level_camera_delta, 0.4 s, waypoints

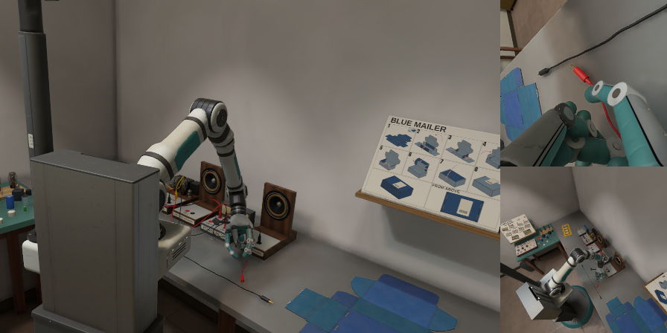R 33 724 1217, 14 69 -71, 47 58 66, 27, tips 0 24 110, 15 -5 147, -16 -19 81, -10 13 146, -16 -5 147. Base. Camera 787, 3 30 95, 100 -9 0

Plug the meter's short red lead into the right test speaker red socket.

R510549457482496497501t500505490i500500500m503502512r500500500l501500500 B500500500
